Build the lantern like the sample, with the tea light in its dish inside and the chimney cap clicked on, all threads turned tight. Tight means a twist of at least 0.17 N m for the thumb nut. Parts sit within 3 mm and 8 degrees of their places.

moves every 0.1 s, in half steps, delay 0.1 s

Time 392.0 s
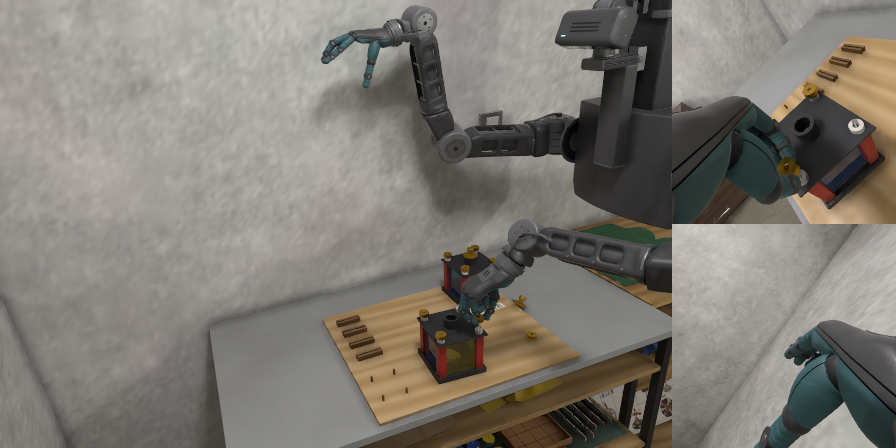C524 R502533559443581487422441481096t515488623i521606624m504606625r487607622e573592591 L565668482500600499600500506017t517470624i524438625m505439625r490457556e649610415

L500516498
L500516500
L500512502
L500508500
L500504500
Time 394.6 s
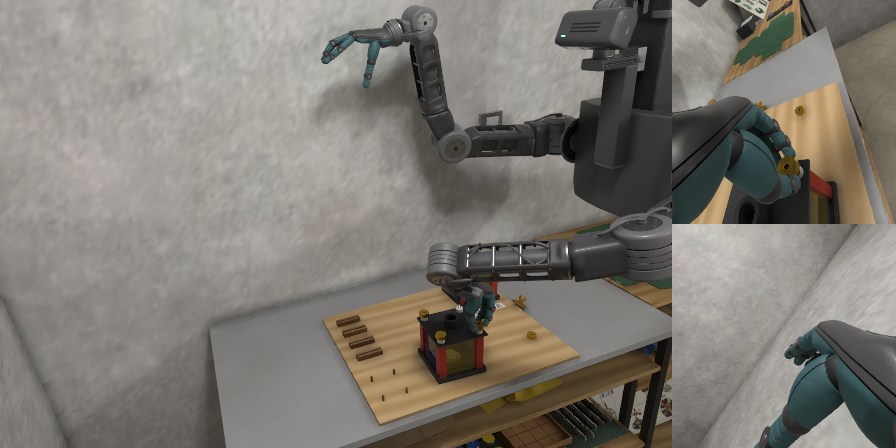C524 R502533559443581487422441481096t515488623i521606624m504606625r487607622e573592591 L565673483499600501418500443016t516469624i524437625m505439625r490457556e623608442

L498502500496608501500
L498502500496604501500
L498502500498570500500
hold
L498502500498506502500
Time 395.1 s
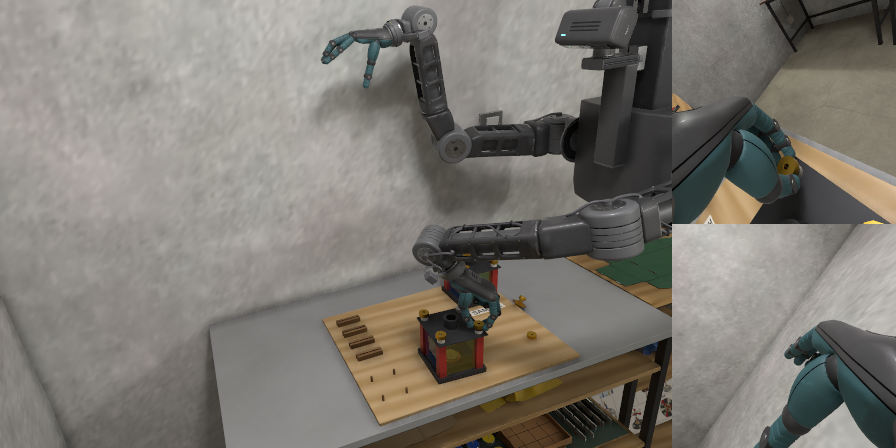C524 R502533559443581487421441481096t515488623i521606624m504606625r487607622e572592591 L565673483501600502403500525016t516469624i524437625m505439625r490457556e617604454

hold
hold
L498502500498498500500t499489496i499508497m500506498
Lt499496499i500503499m500502499
L498502500498496502500t500501500i500499500m500499500
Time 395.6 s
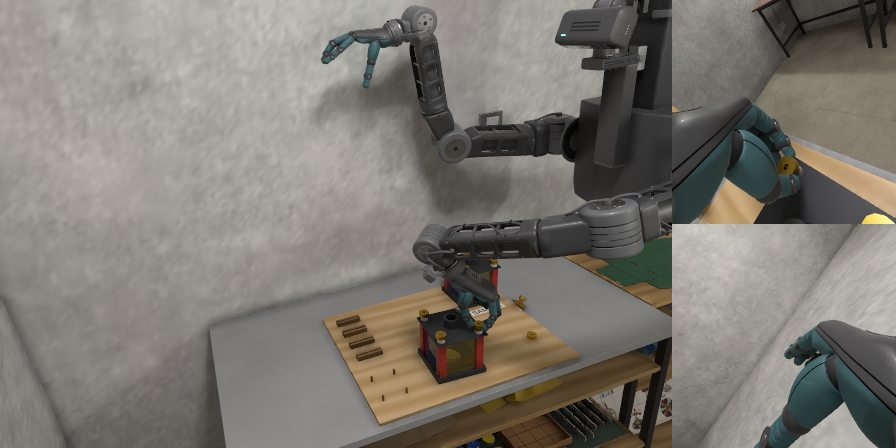C524 R502533559443581487421441481096t515488623i521606624m504606625r487607622e572592591 L565673483501600501404500528016t516469624i524437625m505439625r490457556e617604454

L498502500500488502500t500503500i500497500m500497500e500496498
L498502498500454502500t500505500i499495500m500496500
L499500496498416502500t500507500i499494500m500492500r500502504
L501500496498396500500t500505500i499494500m501493500r500503506e518516456
L501498496500392500500t500502500i500498500m501496500r500503507
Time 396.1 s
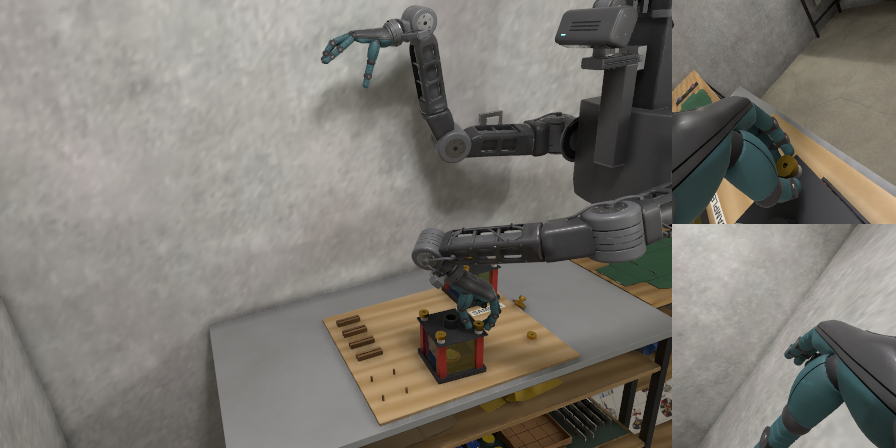C524 R502533559443581487422441481096t515488623i521606624m504606625r487607622e572592591 L565673483499600501400499496027t515474624i524432625m505433625r490457556e618606451

L500498498502394500500r500501506
L500498498502394500500r500500504e551508416
L502500498502392500500
L502498498500392500500r500500501e568496412
L502500498500392500500r500500501
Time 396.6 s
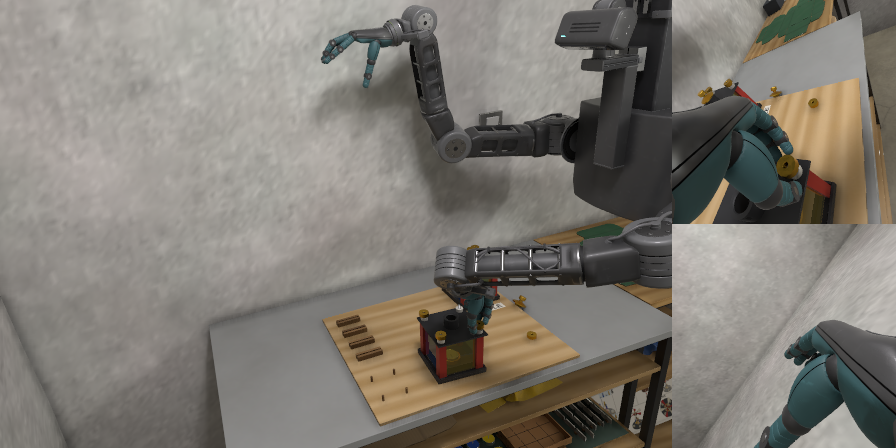C524 R502532559443581487422441481096t515488623i521606624m504606625r487607622e573592591 L565673482499600500447500415032t515477624i523429625m506429625r490460565e629608432

L502500500502394502500e572484427
L502498500502400502500
L502498500502406502500e555458453
L502500502502418502500
L502498500500432500500
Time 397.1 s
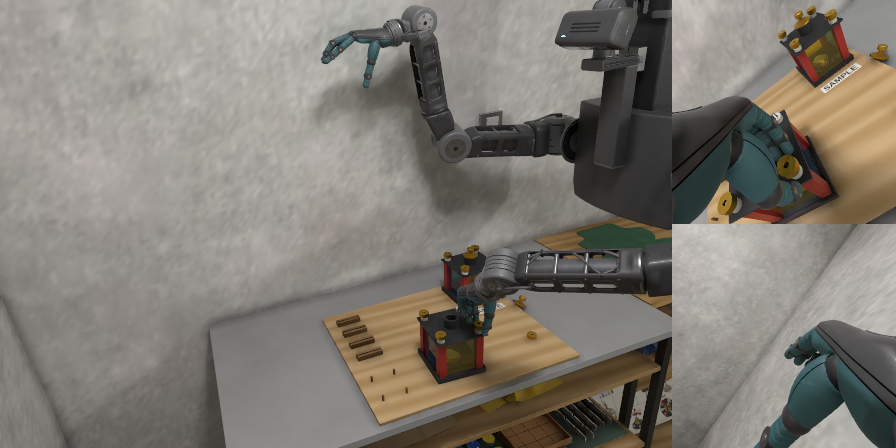C524 R502533559443581487422441481096t515488623i521606624m504606625r487607622e573592591 L565673482500600499537499407032t515477624i523430625m506429625r490460566e646603416

L502498500500442500500e509458493
L500498502500444500500e502446500
L502500502502444500500
L502502500500444500500
L502498500500442500500
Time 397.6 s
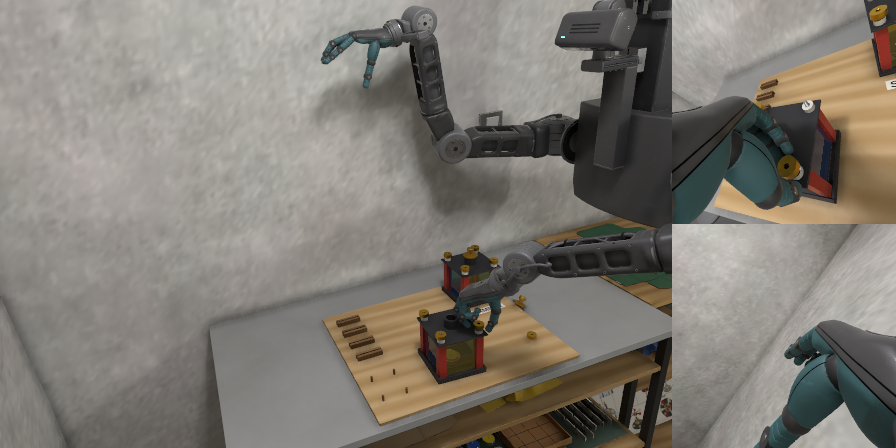C524 R502533559443581487421441481096t515488623i521606624m504606625r487607622e573592591 L565673482500600499580500440032t515477624i523430625m506429625r490460566e649591414

L500500502500440500500
L498500502500428500500e483518510
L498498502500414500500
L498498502500402502500e455516533
L500502502500396502500
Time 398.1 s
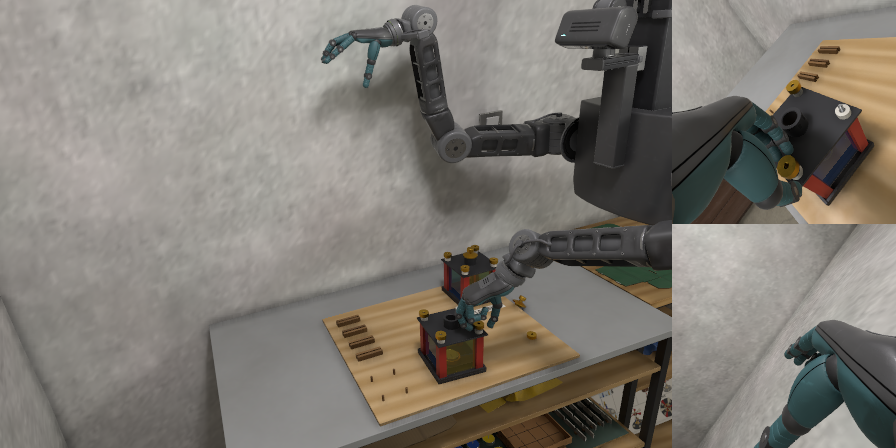C524 R502532559443581487422441481096t515488623i521606624m504606625r487607622e572592591 L565672482501600499600499498032t515477624i523430625m506429625r490460566e645594416

L500500502500392500500e434516560
L498498502500392500500
L498498502500392500500
L500500502500392498500e447530570
L502502502498422498500
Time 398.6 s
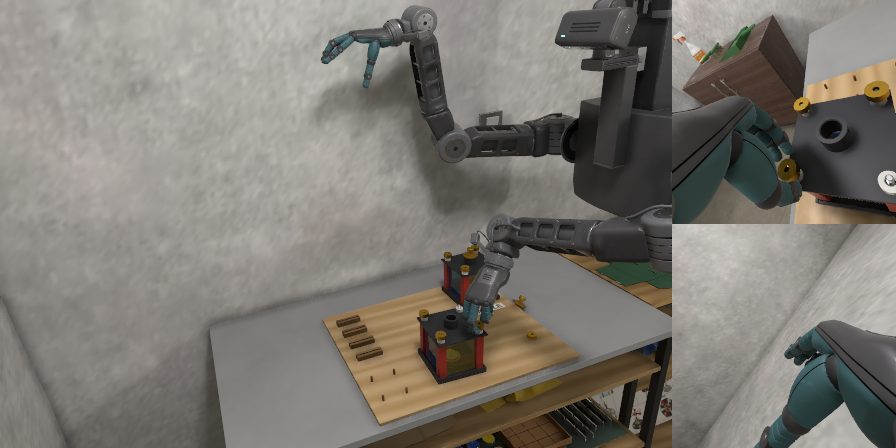C524 R502533559443581487422441481096t515488623i521606624m504606625r487607622e572592591 L565672482499600500559500580032t515477624i524430625m506429625r490460566e630600430

L502500502498464498500
hold
hold
L500502500
hold
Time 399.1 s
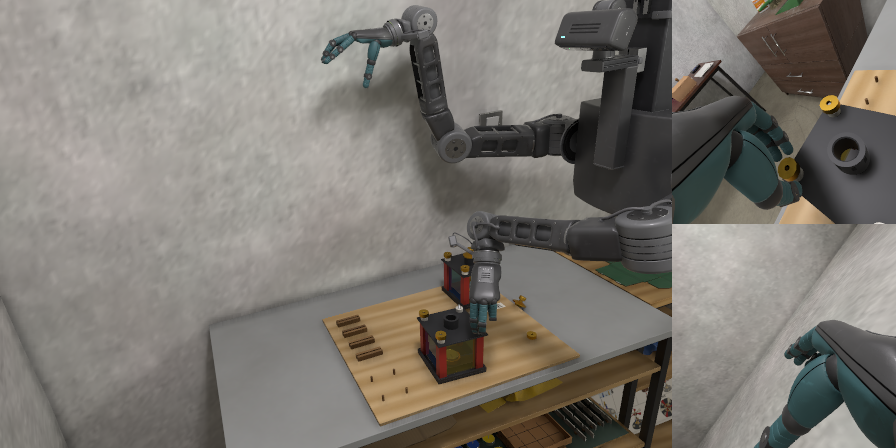C524 R502533559443581487422441481096t515488623i521606624m504606625r487607622e573592591 L565672482500600500528500596032t515477624i524430625m506429625r490460566e625603437

hold
L500500500
L498500502
hold
L498500502
Lt500499500i500502500m500502500
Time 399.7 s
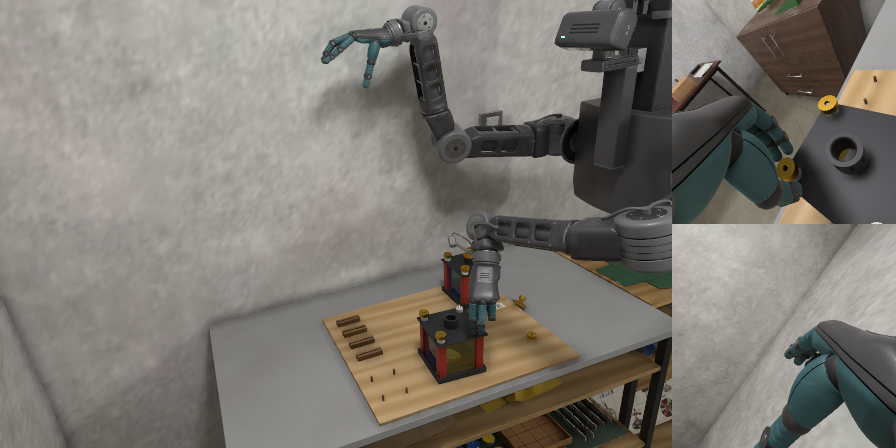C524 R502533559443581487422441481096t515488623i521606624m504606625r487607622e573592591 L565672483501600500528500596032t515477624i524430625m506429625r490460566e625603437

Lt500496500i500505500m500505500
hold
Li500505500m500505500
Lt499497500i500505500m500505500
Lt499497500i500505500m500502500
Li500505500m500499500
